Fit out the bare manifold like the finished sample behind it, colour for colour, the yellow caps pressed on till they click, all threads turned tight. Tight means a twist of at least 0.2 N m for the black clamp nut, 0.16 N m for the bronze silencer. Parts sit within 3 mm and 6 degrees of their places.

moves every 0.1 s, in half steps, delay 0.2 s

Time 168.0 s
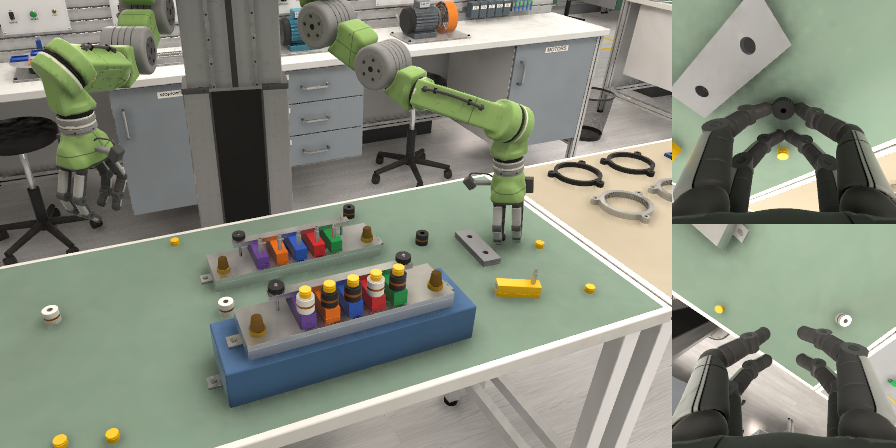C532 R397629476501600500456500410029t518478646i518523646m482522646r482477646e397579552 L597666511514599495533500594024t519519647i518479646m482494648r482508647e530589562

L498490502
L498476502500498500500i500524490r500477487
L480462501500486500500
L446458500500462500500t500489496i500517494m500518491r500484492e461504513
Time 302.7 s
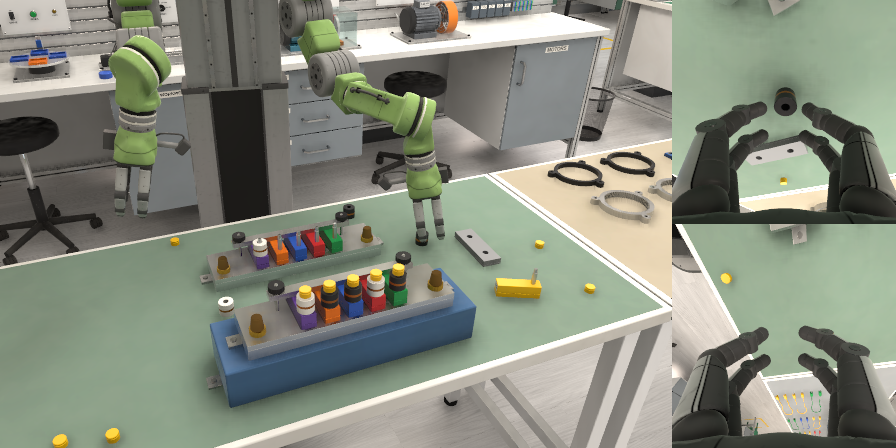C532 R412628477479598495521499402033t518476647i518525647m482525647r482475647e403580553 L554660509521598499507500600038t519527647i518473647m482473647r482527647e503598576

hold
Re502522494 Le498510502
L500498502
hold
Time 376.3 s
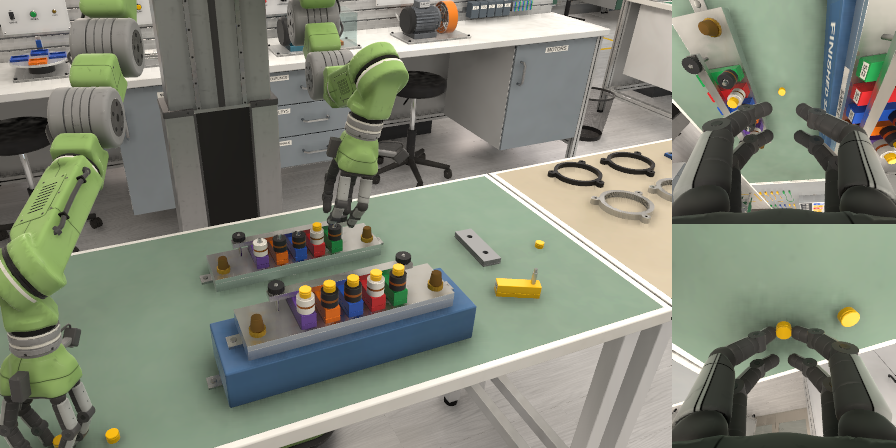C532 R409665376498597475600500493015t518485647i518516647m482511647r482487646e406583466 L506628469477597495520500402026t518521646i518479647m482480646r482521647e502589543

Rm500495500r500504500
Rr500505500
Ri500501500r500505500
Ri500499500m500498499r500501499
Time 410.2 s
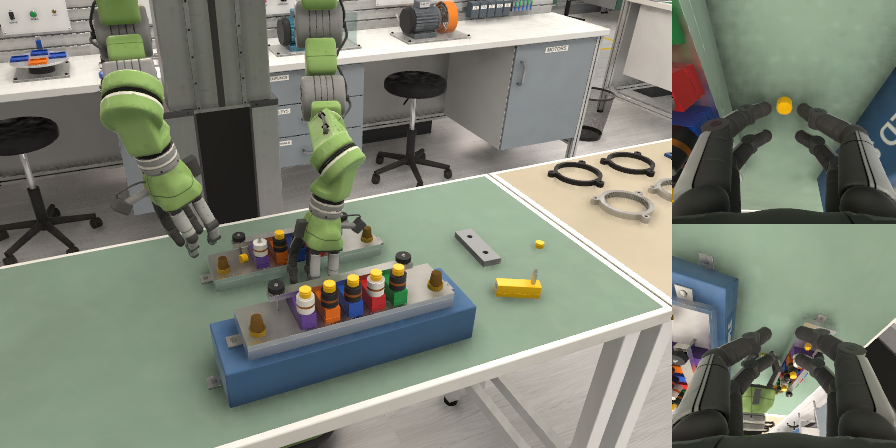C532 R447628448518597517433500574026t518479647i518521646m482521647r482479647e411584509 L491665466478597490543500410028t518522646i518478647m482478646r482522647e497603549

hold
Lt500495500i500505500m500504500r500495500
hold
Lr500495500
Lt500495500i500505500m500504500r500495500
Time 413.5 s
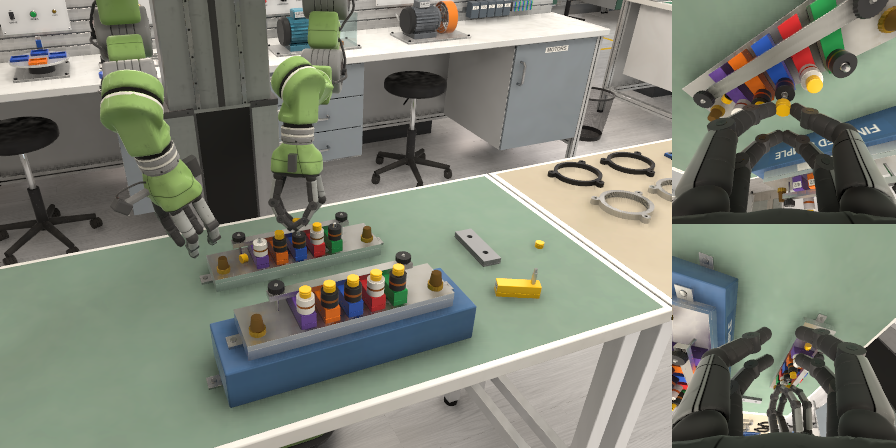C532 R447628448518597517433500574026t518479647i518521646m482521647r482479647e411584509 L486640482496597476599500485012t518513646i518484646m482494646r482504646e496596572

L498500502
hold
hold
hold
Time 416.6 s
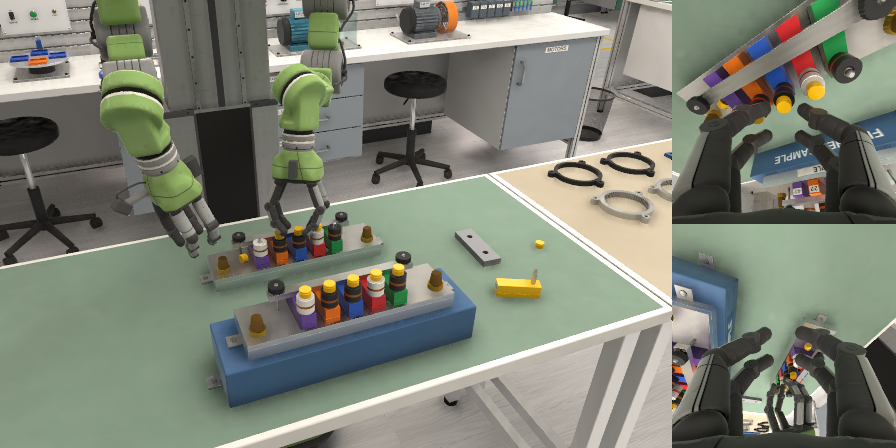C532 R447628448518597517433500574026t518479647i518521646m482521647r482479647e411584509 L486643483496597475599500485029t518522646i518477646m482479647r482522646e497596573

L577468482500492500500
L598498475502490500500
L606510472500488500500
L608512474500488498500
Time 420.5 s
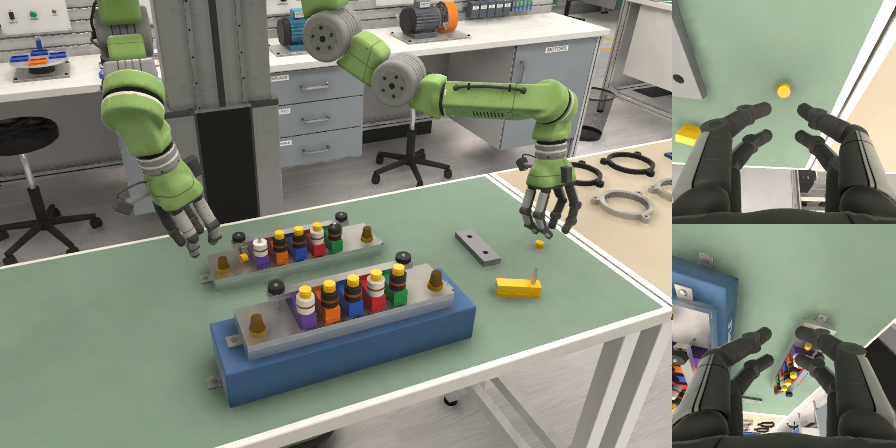C532 R447628448518597517433500574026t518479647i518521646m482521647r482479647e411584509 L614656501511597478590500543028t518522646i518478646m482478647r482522646e537592547

L498500500
L498508502
L496520502500500502500
L496532502
L496538500
L496530500
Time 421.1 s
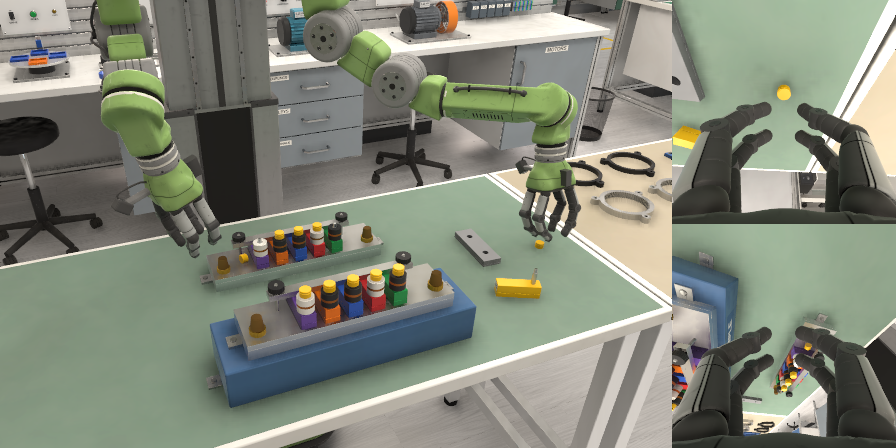C532 R447628448518597517433500574026t518479647i518521646m482521647r482479647e411584509 L614658501510597478590500543028t518522646i518478646m482478647r482522646e538593547

L498516502
L498508502
hold
hold
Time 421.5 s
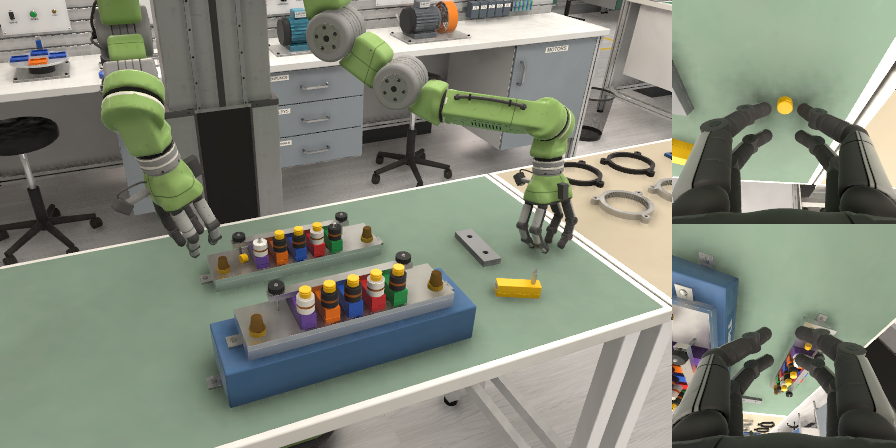C532 R447628448518597517433500574026t518479647i518521646m482521647r482479647e411584509 L614665501510597478590501543028t518522646i518478646m482478647r482522646e538594547

L496498502500498498500
hold
L496498502
Li500500501
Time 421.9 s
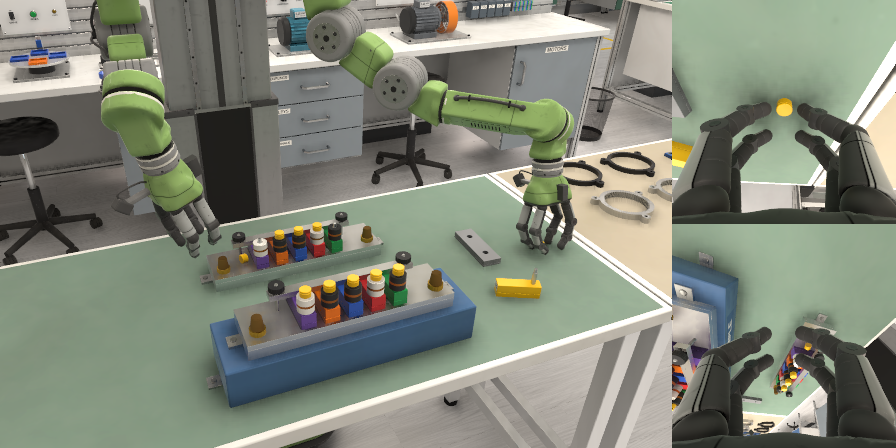C532 R447628448518597517433500574026t518479647i518521646m482521647r482479647e411584509 L614665502511597478590500543028t518522646i518478646m482478647r482522646e538594547

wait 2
Lt500496500i500504500m500505500r500495500
Li500505500
Lt500496500i500505500m500505500
Lt500496500i500505500m500505500r500495500
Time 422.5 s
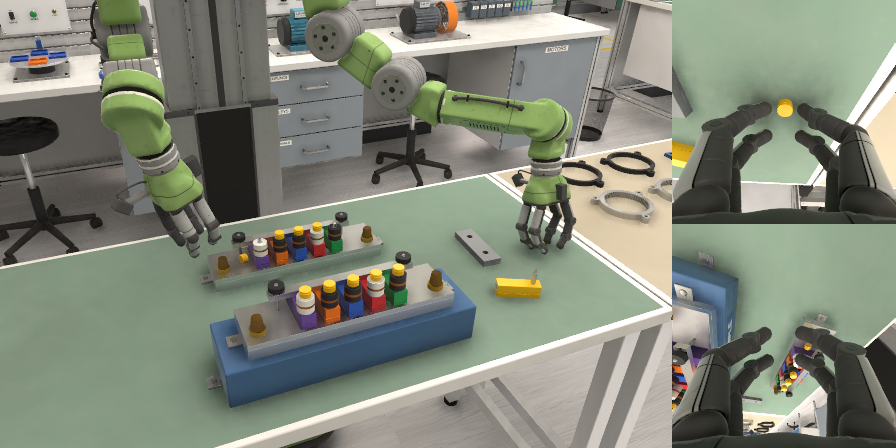C532 R447628448518597517433500574026t518479647i518521646m482521647r482479647e411584509 L614665502511597478590500544027t518521646i518479647m482479647r482521646e537594547

Lt500496500i500505500m500505500r500495500
Lt500496500i500505500m500505500r500495500
Lt500501500i500501500m500505500r500495500
Lm500505500r500495500
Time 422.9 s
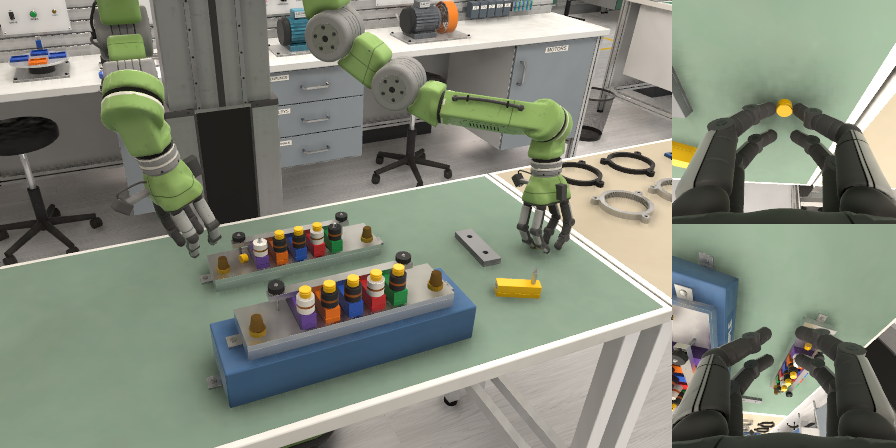C532 R447628448518597517433500574026t518479647i518521646m482521647r482479647e411584509 L614665502511597478590500544016t518516646i518484647m482485647r482515647e537594547

Lm500505500r500495500
Lm500505500r500495500
Lm500505500r500495500
Lt500497499i500505498m500504498r500496498
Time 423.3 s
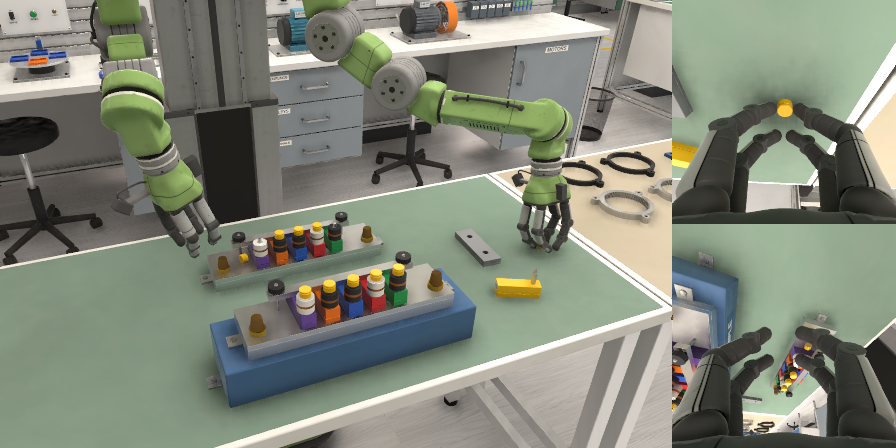C532 R447628448518597517433500574026t518479647i518521646m482521647r482479647e411584509 L614665502511597478590500544017t518517647i518484647m482491647r482510647e537594547

Lt500491497i500513495m500511494r500489494
Lt500486495i500520492m500518490r500482490
L498490500t500490497i500514495m500513494r500487494
L496472500t500494498i500508498m500507497r500493497
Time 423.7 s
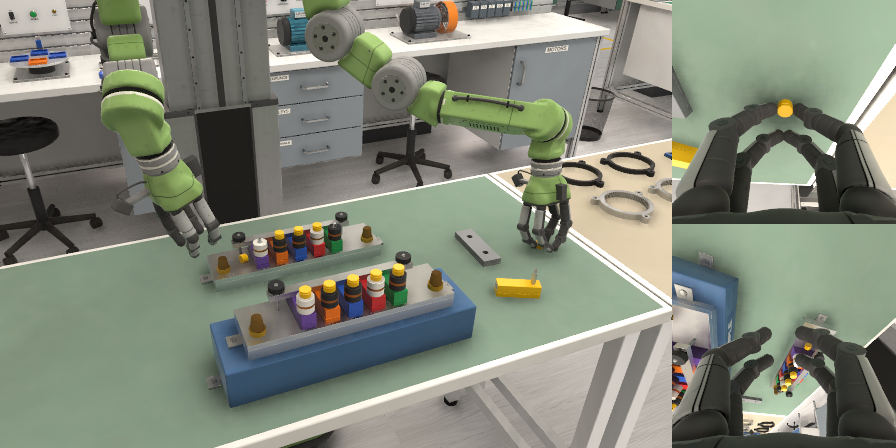C532 R447628448518597517433500574026t518479647i518521646m482521647r482479647e411584509 L614665502511597478590500544015t518517646i518485646m482494647r482507647e537594547

L479460489500496500500
L446460472500488500500i500508497
L419464460500482500500i500510496m500509496r500492496
L406470453500478500500t500492497i500512495m500511495r500490495
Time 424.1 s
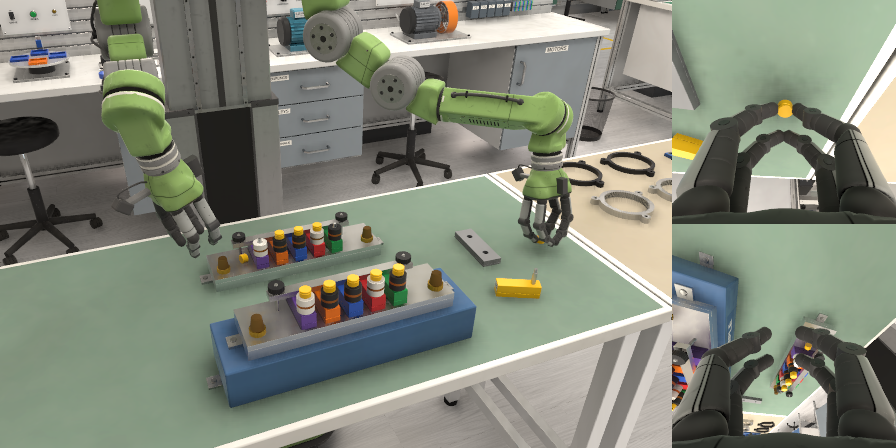C532 R447628448518597517433500574026t518479647i518521646m482521647r482479647e411584509 L612661501511597478589500545013t518515646i518486647m482494646r482506646e535594547

L402474449500478500500t500491496i500514494m500513494r500488494
L402476451500478502500t500489496i500516493m500515493r500486493
L404476451498478502500t500488495i500517493m500516492r500484492
L404478451498478502500t500487495i500519492m500518491r500482491
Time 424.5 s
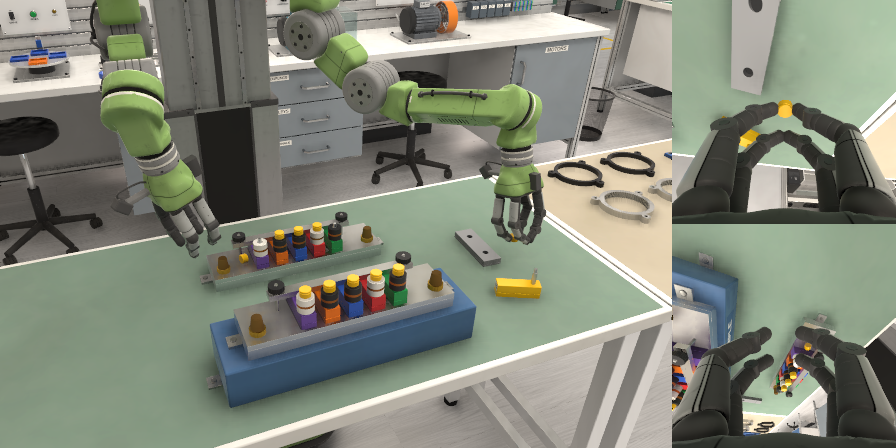C532 R447628448518597517433500574026t518479647i518521646m482521647r482479647e411584509 L594654491515597480581499558013t518515646i518487646m482495646r482506646e521596548

L400478455500478502500
L397476463500478500500
L394476476500478500500
L393478490498480502500
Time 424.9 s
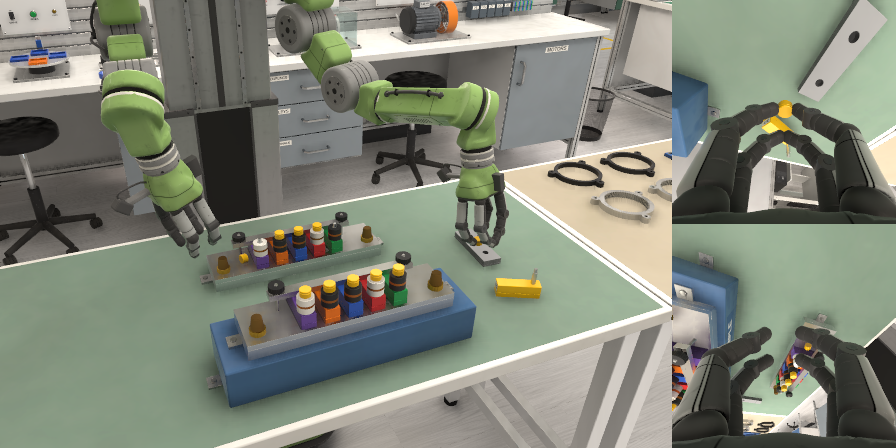C532 R447628448518597517433500574026t518479647i518521646m482521647r482479647e411584509 L576650482518597482572500570012t518515646i518487646m482495646r482506645e510596549

L392482504498482502500
L391484518500484502500
L392484528500484502500
L392484534500484502500
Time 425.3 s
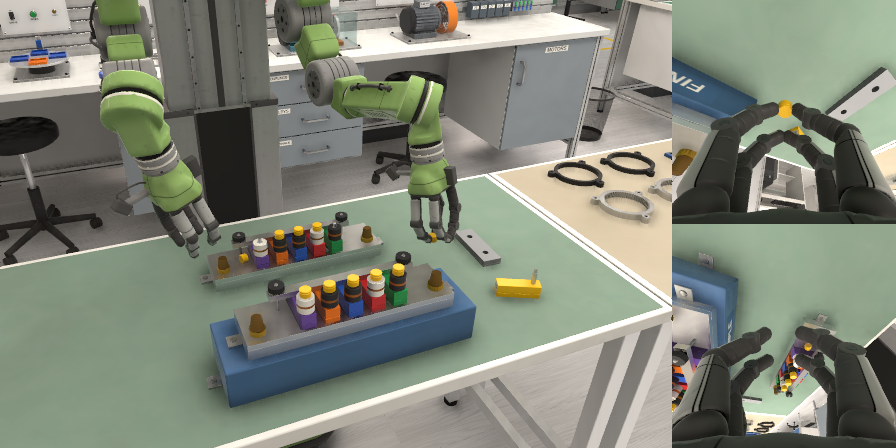C532 R447628448518597517433500574026t518479647i518521646m482521647r482479647e411584509 L553645478521597485560500580012t518515646i518487646m482495646r482506646e501595555

L394486536500486502500
L394486538500486502500
L400488535500486502500
L412490531500488502500
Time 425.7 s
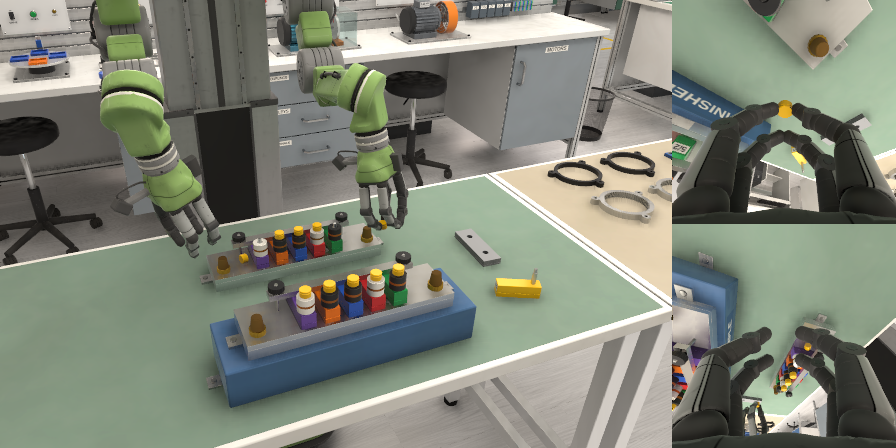C532 R447628448518597517433500574026t518479647i518521646m482521647r482479647e411584509 L527641485523597488549500587012t518515646i518487646m482495646r482506646e495592567

L437498523502492502500
L469510512502496502500
L488516505t500489495i500516493m500515492r500485492
L496510502t500493497i500510496m500509496r500491496
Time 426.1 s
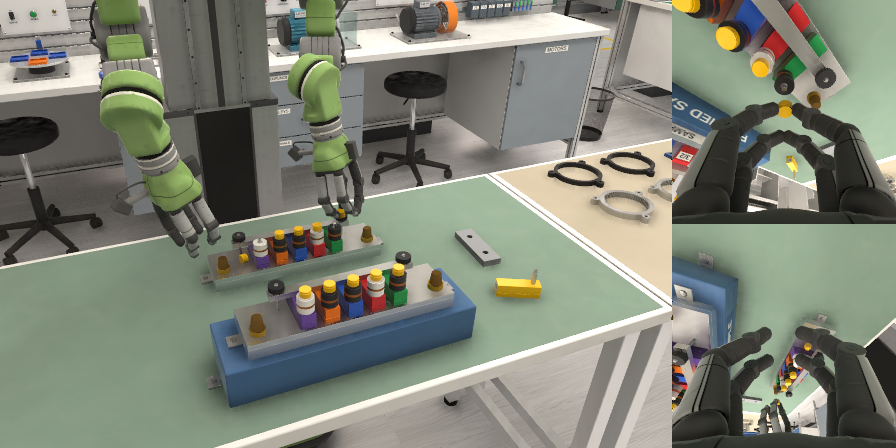C532 R447628448518597517433500574026t518479647i518521646m482521647r482479647e411584509 L509639491524597490541500591012t518515646i518487646m482495646r482506646e496589574

L498504502500500502500t500495498i500508497m500507497r500493497
hold
hold
hold
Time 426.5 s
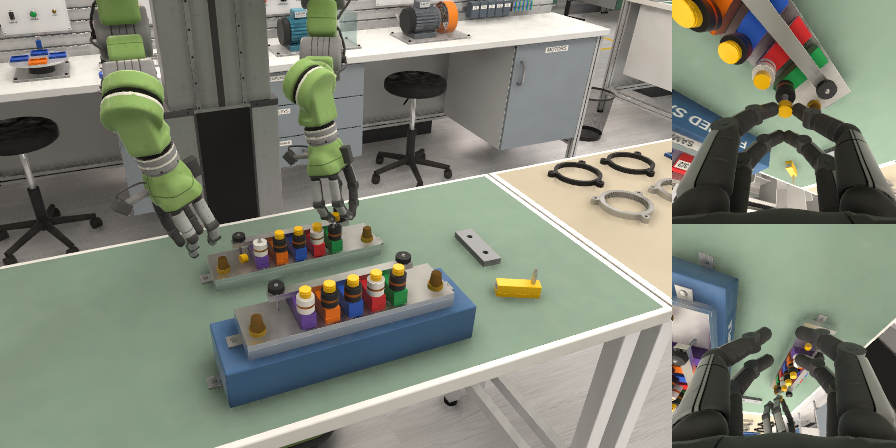C532 R447628448518597517433500574026t518479647i518521646m482521647r482479647e411584509 L507641492523597490540500592013t518516646i518487646m482495646r482506646e496589574

hold
hold
L502500502
hold
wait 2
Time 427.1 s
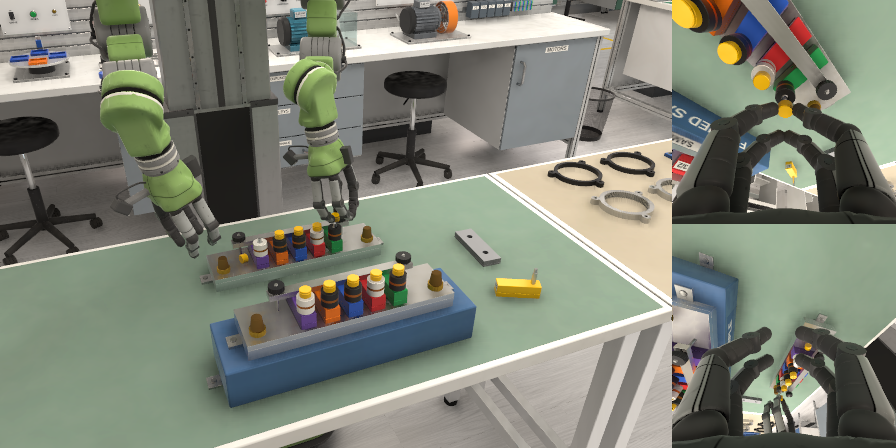C532 R447628448518597517433500574026t518479647i518521646m482521647r482479647e411584509 L507641492523597490540500592013t518516646i518487646m482495646r482506646e496589574

L498502502
hold
L500504502
L500506502
L498508502498498500500
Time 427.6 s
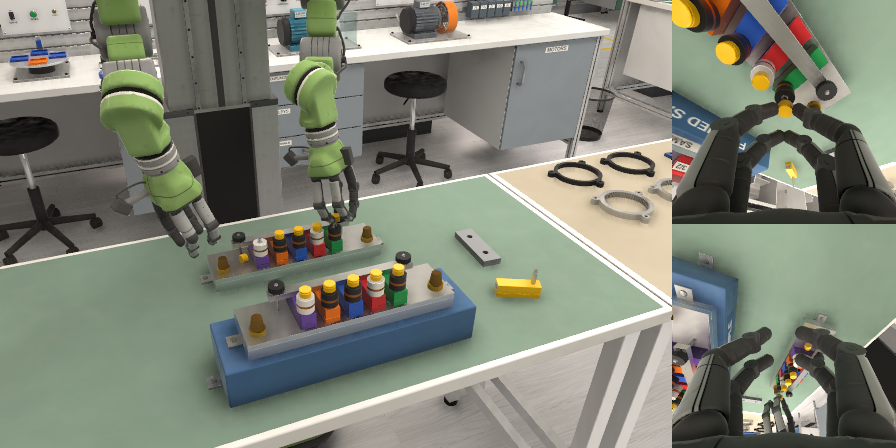C532 R447628448518597517433500574026t518479647i518521646m482521647r482479647e411584509 L507642492523597490540500592013t518516646i518487646m482495646r482506646e496590574

L498508502
L500510502
L500510502
L500508502
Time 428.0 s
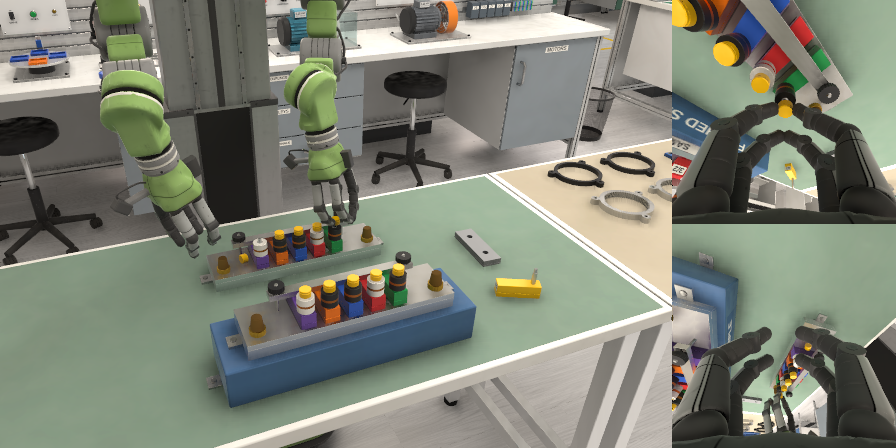C532 R447628448518597517433500574026t518479647i518521646m482521647r482479647e411584509 L507643492523597490539500592013t518516646i518487646m482495646r482506646e496590575

hold
hold
Li500507498m500506497r500493497
Lt500498499i500502499m500502499r500498499
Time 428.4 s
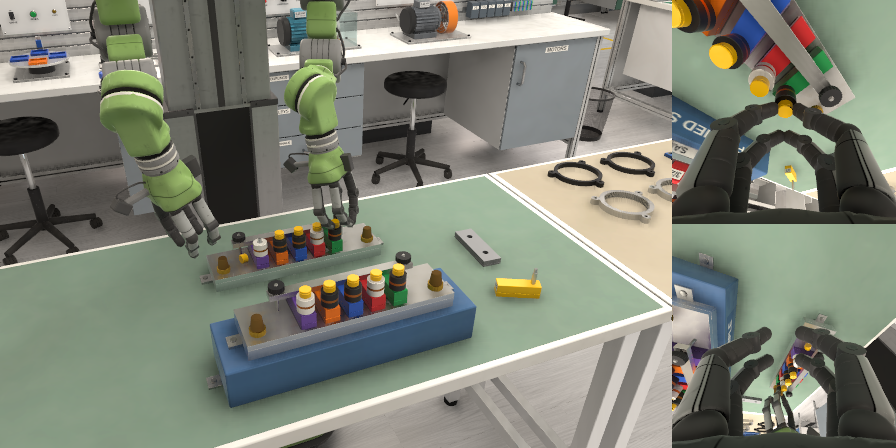C532 R447628448518597517433500574026t518479647i518521646m482521647r482479647e411584509 L507645492523597490539501592013t518516646i518486646m482495646r482506646e496591575

Lt500501500i500499500m500499500r500501500
Lt500502500i500499500m500499500r500502500
Lt500502500i500498500m500498500r500502500
Lt500503500i500498500m500498500r500502500
Lt500506500i500494500m500493500r500507500
Lt500505500m500487500r500512500
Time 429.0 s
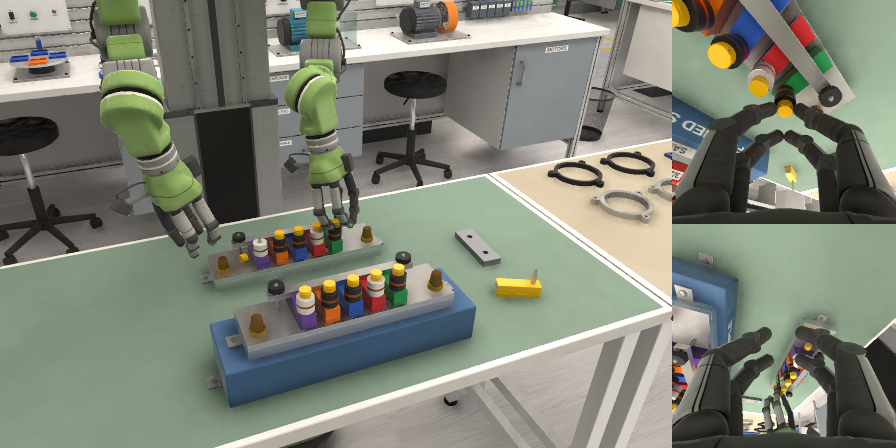C532 R447628448518597517433500574026t518479647i518521646m482521647r482479647e411584509 L507645492523597490539500592017t518517646i518484647m482493646r482508646e496591575

Lt500502500i500497500
L498500502t500499500i500499500
L498498502
L500484502
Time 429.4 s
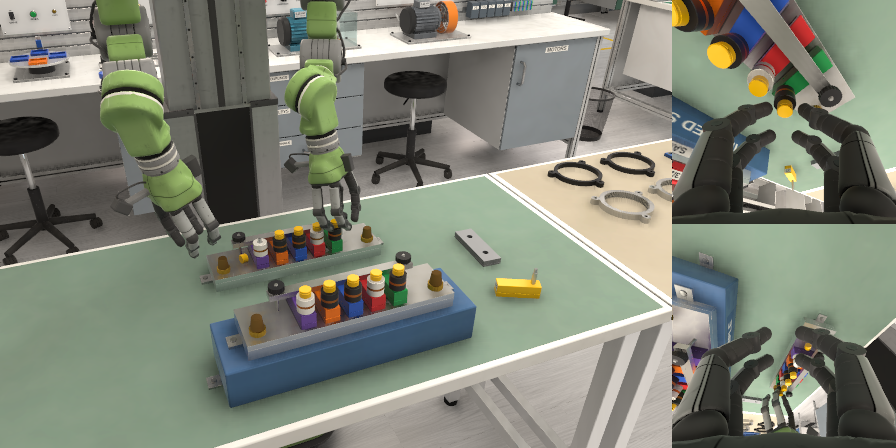C532 R447628448518597517433500574026t518479647i518521646m482521647r482479647e411584509 L507645492523597490539500592027t518522646i518479647m482481646r482519646e496591575

L500468502502502504500
L502454500509510517500
L504450498514516527500
L504470498510512521500
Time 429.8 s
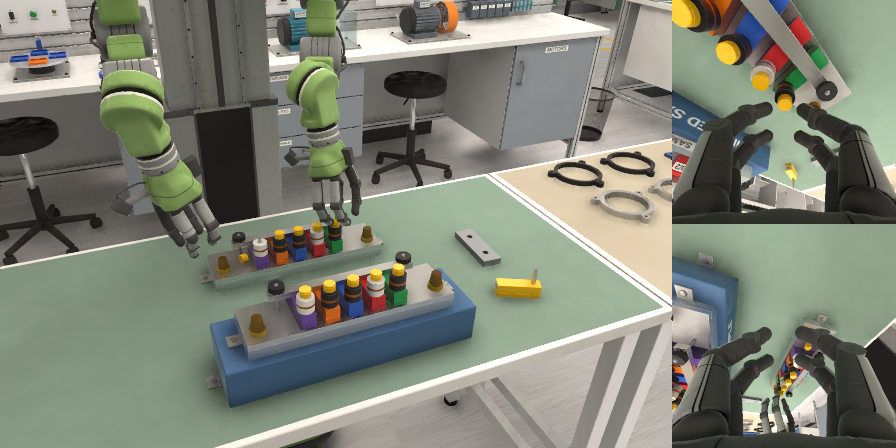C532 R447628448518597517433500574026t518479647i518521646m482521647r482479647e411584509 L507642492521597490540500592026t518521646i518479647m482479646r482521646e496589574

L502500500505506510500
L500508502
L500504502
hold
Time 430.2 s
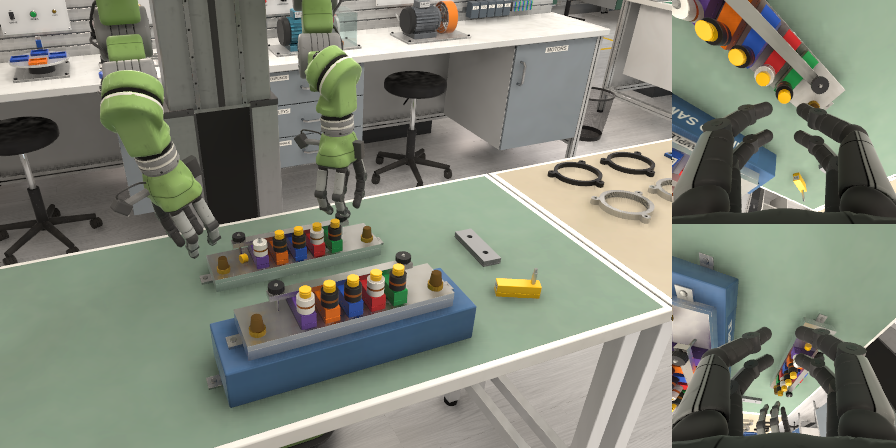C532 R447628448518597517433500574026t518479647i518521646m482521647r482479647e411584509 L508637491507600496548500588026t518521646i518479647m482479646r482521646e495586569

L498500502
L498500502
hold
hold
hold
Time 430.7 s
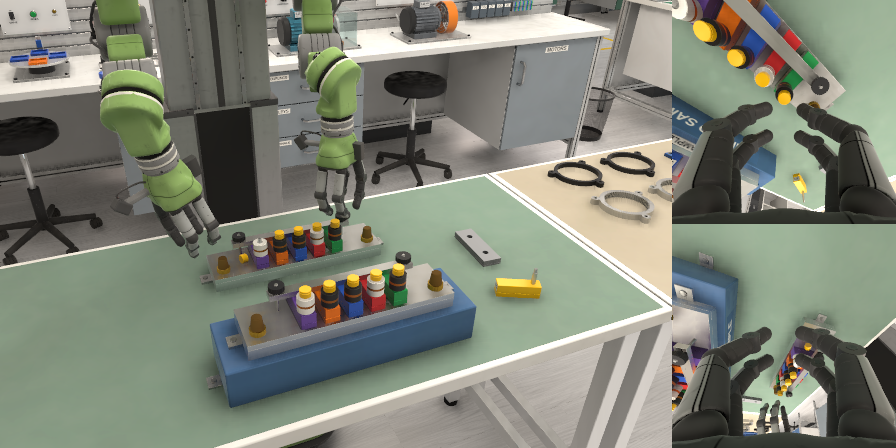C532 R447628448518597517433500574026t518479647i518521646m482521647r482479647e411584509 L508637491507600496548500588026t518521646i518479647m482479646r482521646e495586569

Lt500488500i500511500m500511500r500489500
hold
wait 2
Lr500498500
hold
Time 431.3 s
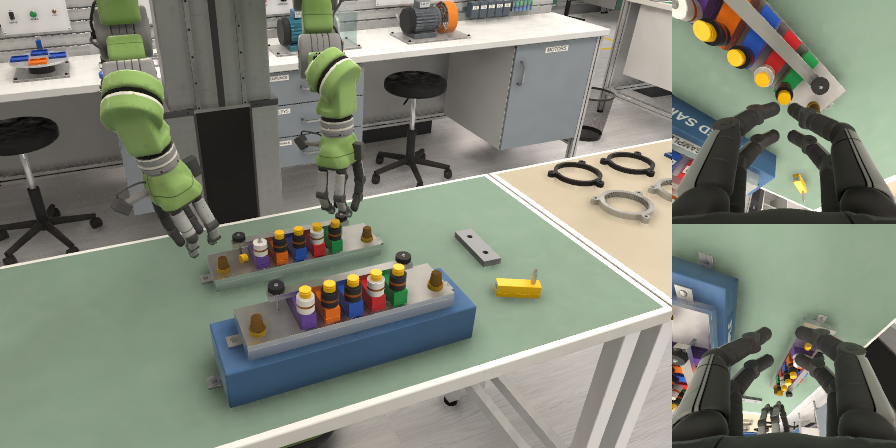C532 R447628448518597517433500574026t518479647i518521646m482521647r482479647e411584509 L508637492507600496548500588006t518510646i518489647m482488647r482511646e495586569

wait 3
L500510502500500502500
L500518502
L500520502
L500516500
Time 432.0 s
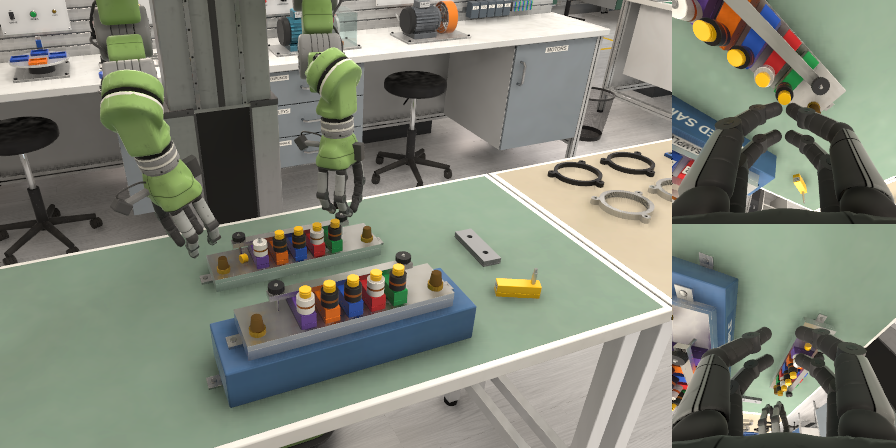C532 R447628448518597517433500574026t518479647i518521646m482521647r482479647e411584509 L508638491506600496548500588003t518509646i518490647m482490646r482509646e495587569

hold
hold
L498500502
hold
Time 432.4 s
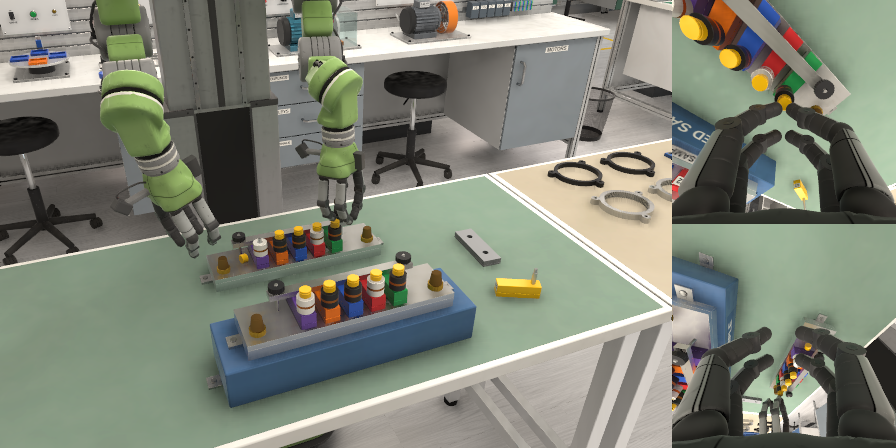C532 R447628448518597517433500574026t518479647i518521646m482521647r482479647e411584509 L508642491506600497548500588003t518509646i518490647m482490646r482509646e495588569

L500500502
L500508502
L500518502
L498524506
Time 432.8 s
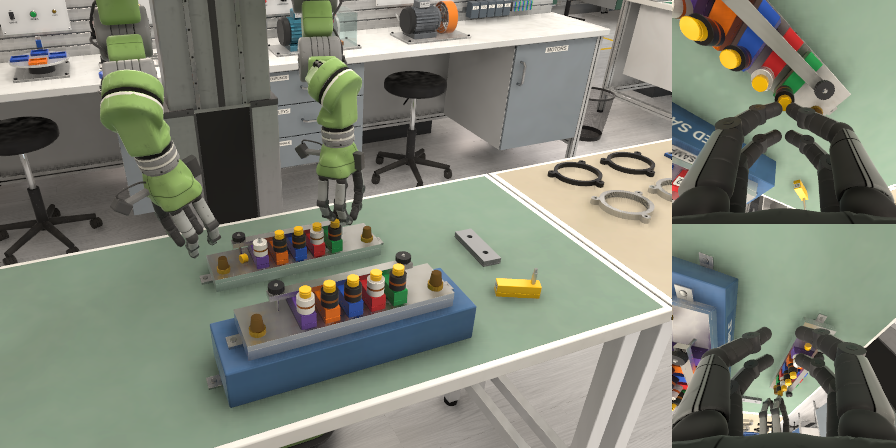C532 R447628448518597517433500574026t518479647i518521646m482521647r482479647e411584509 L508642491506600497548500588003t518509646i518490647m482490646r482509646e495588570

L499528510
L501536512t501500501i500499502
L501542512t502500502i500498504
L499542512i500499504
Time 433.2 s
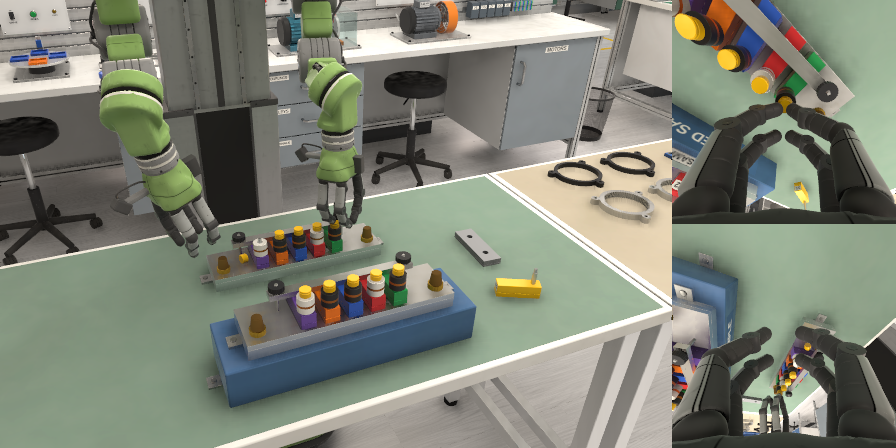C532 R446628448518597516433500574026t518479647i518521646m482521647r482479647e411584509 L507644491505600495548501588003t518510646i518491645m482490646r482509646e495589570

Lt503501503i500501503
Li500502503
hold
L499542512
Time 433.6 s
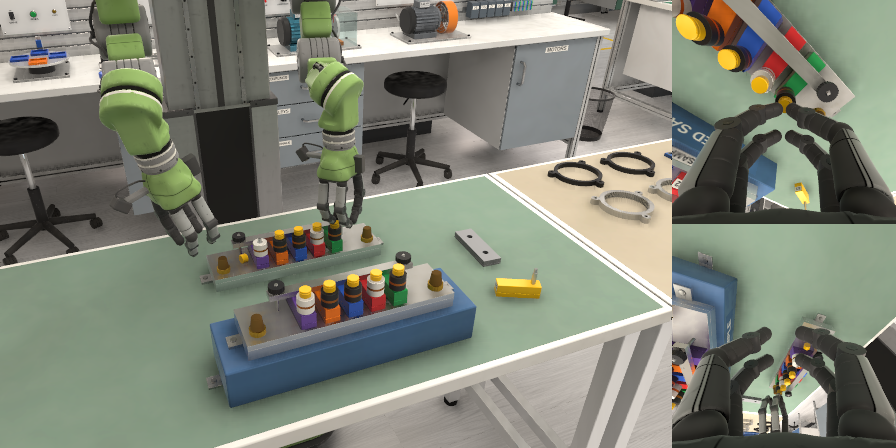C532 R446628449518597516433500574026t518479647i518521646m482521647r482479647e411584509 L508643491504600495548502588002t518509647i518491646m482490646r482509646e495589570

L499534512
L501524510
L501506508
L500490506t499501499i500498500
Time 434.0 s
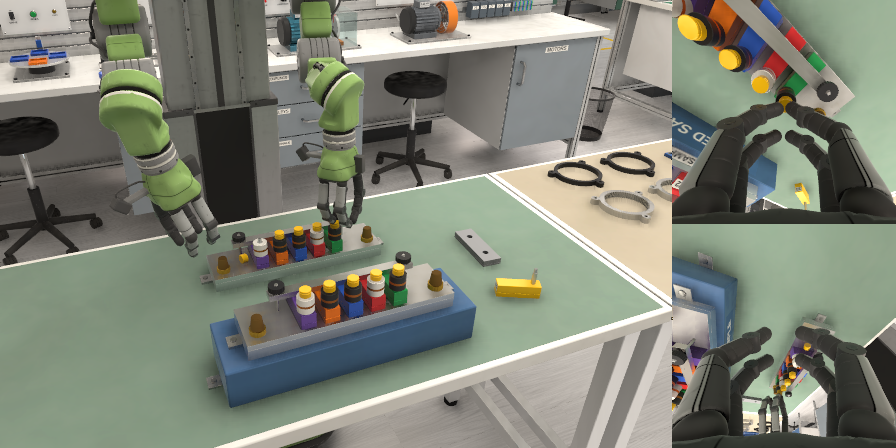C532 R446628448518597516433500574026t518479647i518521646m482521647r482479647e411584509 L508643491504600495548502588001t519509647i518492646m482490646r482509646e495589569

L500482504t497501497i500497499
L498480500t498500498i500497498
L488486497i500499499
L475494494
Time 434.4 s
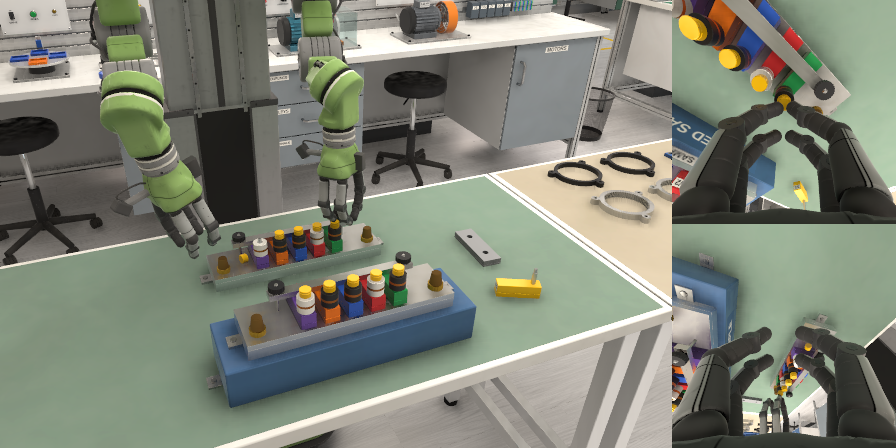C532 R447628448518597517433500574026t518479647i518521646m482521647r482479647e411584509 L508642491505600497548500588002t520510648i518491647m482490646r482509646e495588570

L463498487
L459502483
L471506490
L486512497
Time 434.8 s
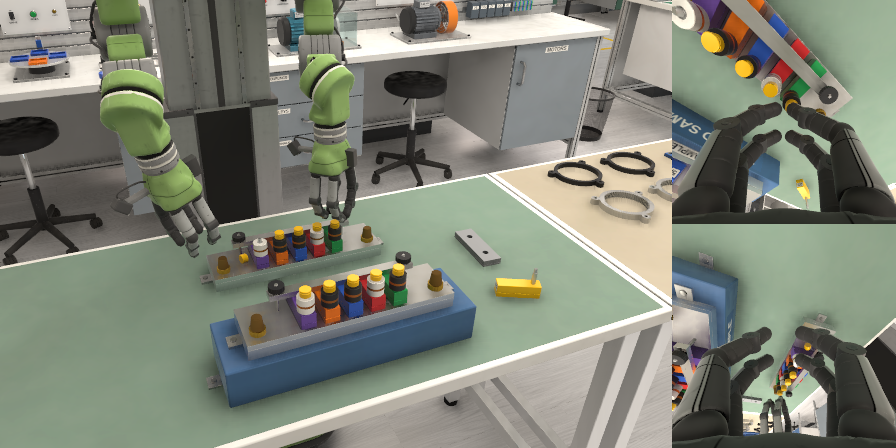C532 R447628448518597517433500574026t518479647i518521646m482521647r482479647e411584509 L504640490506600497548500588004t518510646i518490646m482490646r482509646e496587568

hold
hold
hold
hold
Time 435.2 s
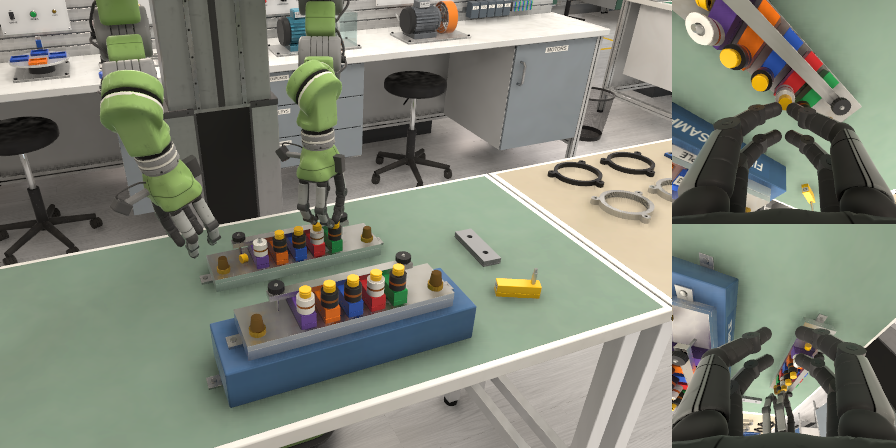C532 R447628448518597517433500574026t518479647i518521646m482521647r482479647e411584509 L499641488506600497548500588004t518510646i518490646m482490646r482509646e496587567

L500510502
L498520504
L498526506
L499526508t500500501i500501501
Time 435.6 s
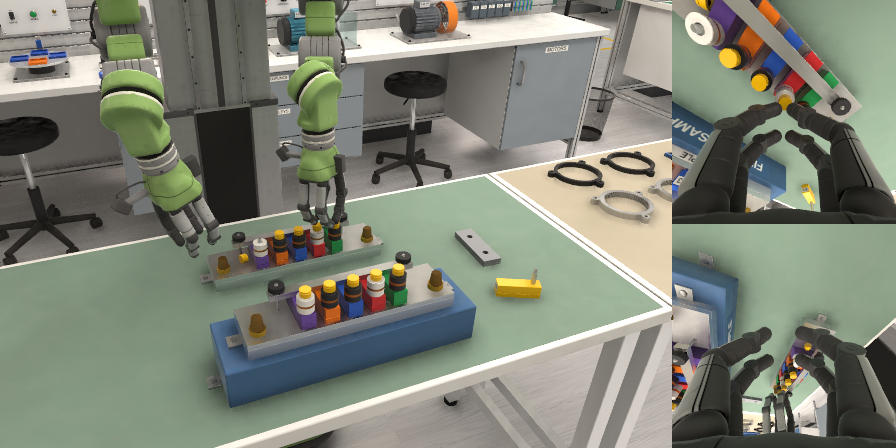C532 R447628448518597517433500574026t518479647i518521646m482521647r482479647e411584509 L499642488506600496548500588004t518510646i518490646m482490646r482509646e496587567

L501534510i500501502
L501540510t501499502i500501503
L499542510t501499503i500503503
Lt501499504i500504503
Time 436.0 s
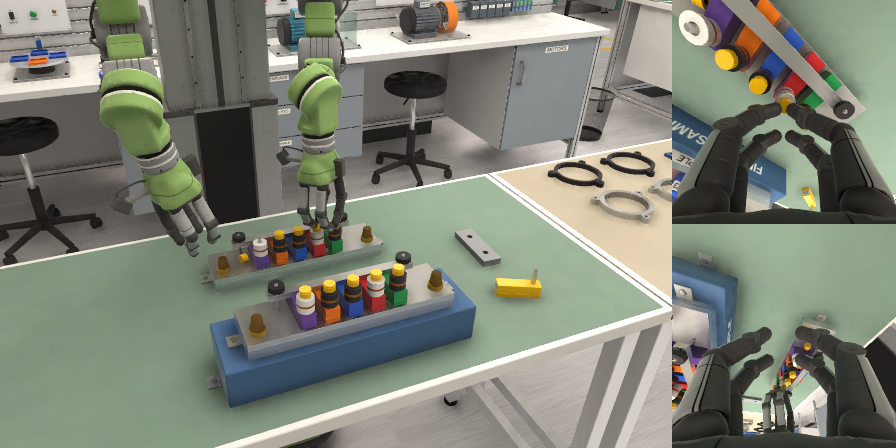C532 R446628449518597516433500574026t518479647i518521646m482521647r482479647e411584509 L499644488505600495548502588004t518509646i518489646m482490646r482509646e496588567

hold
Lt502499502
L501544510
L501536510
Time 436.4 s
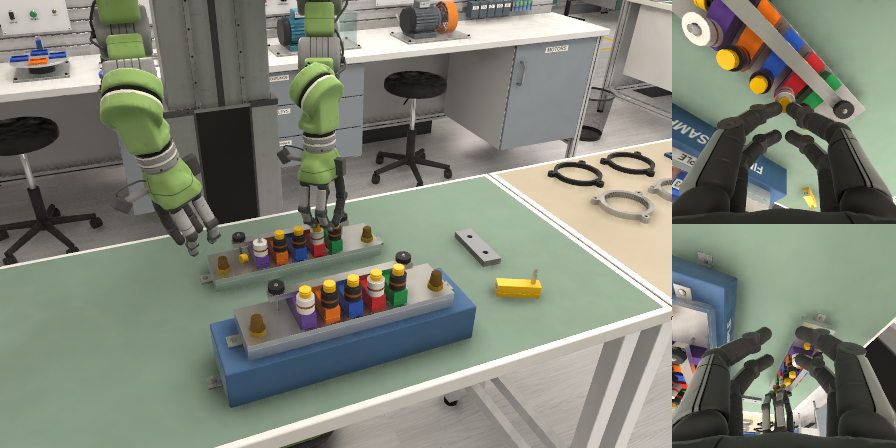C532 R446628449518597516433500574026t518479647i518521646m482521647r482479647e411584509 L499643488505600495548502588003t518509648i518490648m482490646r482509646e496588567

L501524508
L500508504
L498490502t500502496i500500496
L500482502t499503493i500495497
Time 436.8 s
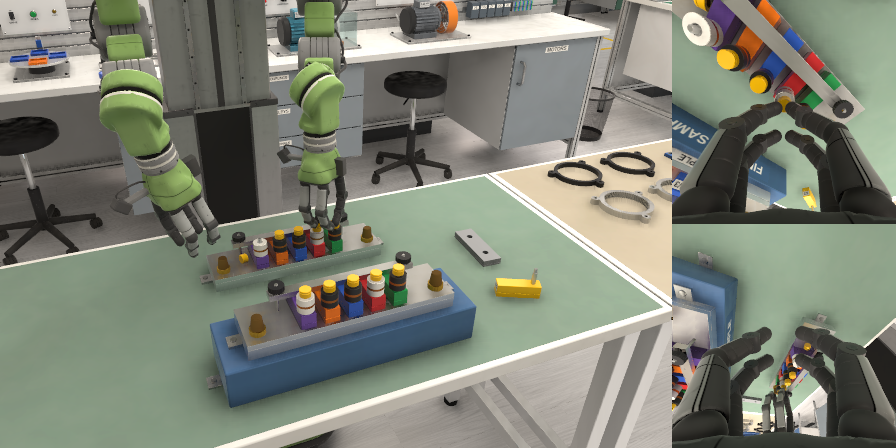C532 R446628448518597516433500574026t518479647i518521646m482521647r482479647e411584509 L499643488504600496548501588002t519508649i518490649m482490646r482509646e496588567

L498480500t499503495i500493497
L488488497t499501501i500498500
L475496494t500499503i500502500
L463498487i500504501
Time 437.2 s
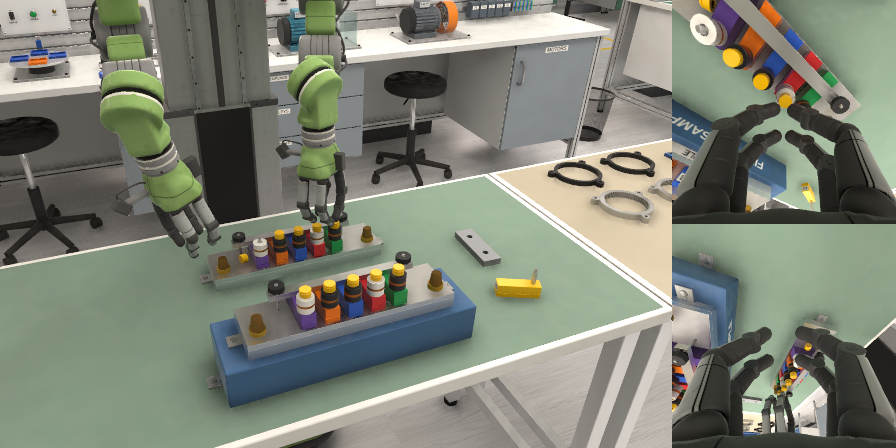C532 R447628448518597517433500574026t518479647i518521646m482521647r482479647e411584509 L499640488505600497548500588007t518511643i518488646m482490646r482509646e496587567

L457500483t500499501
L469506488
L486510497
L496508502
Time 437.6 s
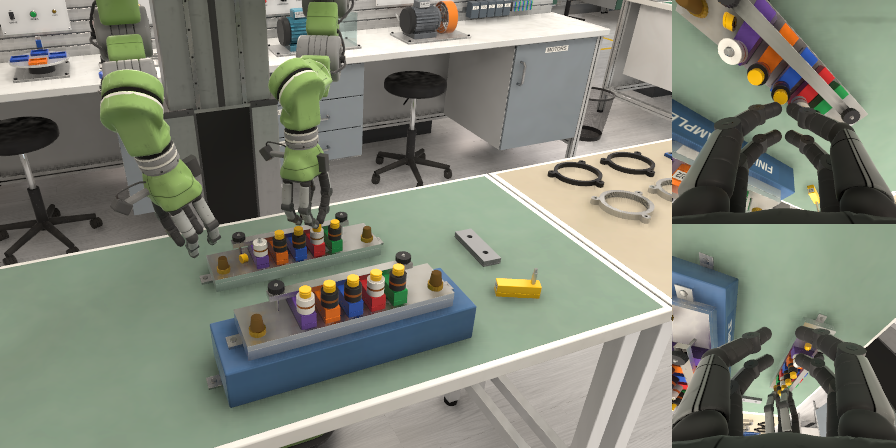C532 R447628448518597517433500574026t518479647i518521646m482521647r482479647e411584509 L492640485506600497548500588004t518510646i518490647m482490646r482509646e495586563

hold
Le498524494
hold
hold
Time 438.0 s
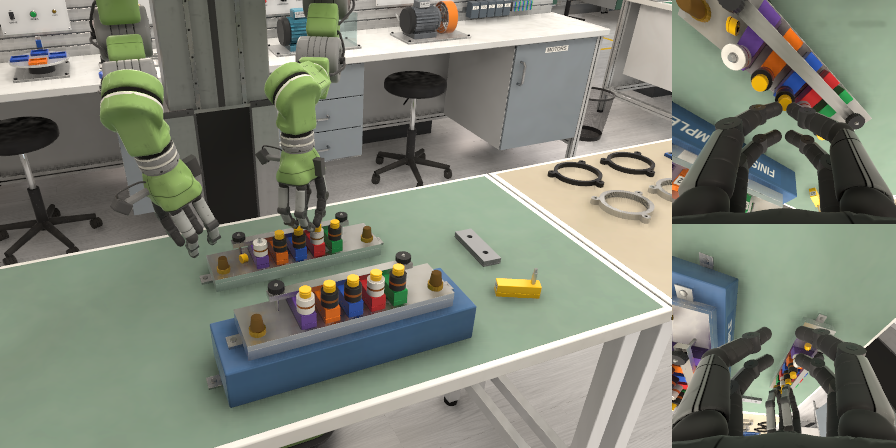C532 R447628448518597517433500574026t518479647i518521646m482521647r482479647e411584509 L490642485506600497548500588004t518510646i518490647m482490646r482509646e495586563

L500508500
L500518502
L500524506
L501528510
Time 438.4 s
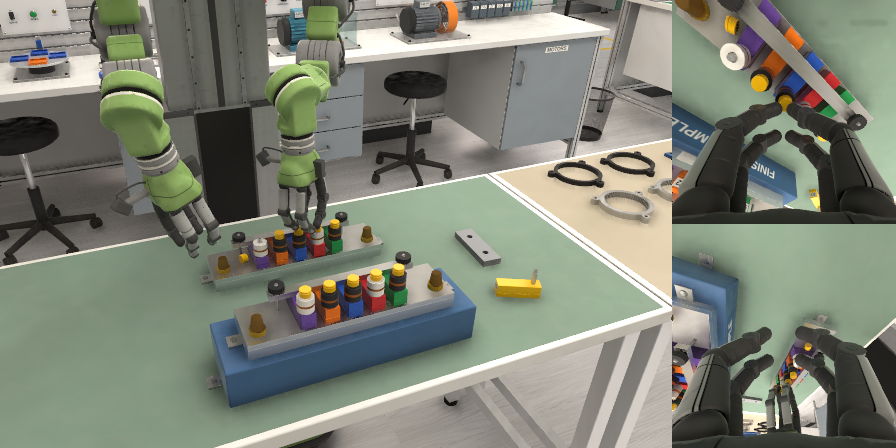C532 R447628448518597517433500574026t518479647i518521646m482521647r482479647e411584509 L490642484506600497548500588004t518510646i518490647m482490646r482509646e495588563

L501536512
L501540512t501500501
L501540512t501500503i500501502
Lt502500504i500502503
